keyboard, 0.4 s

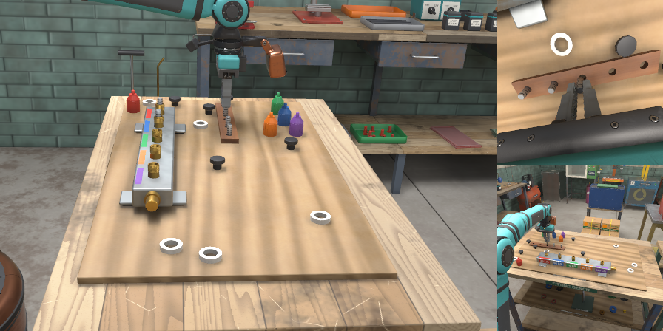R -34 453 1441, 0 100 0, -10 0 99, 11. Camera 525, 2 40 92, 100 -5 0

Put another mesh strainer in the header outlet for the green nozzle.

> a34 r44 s64 x2
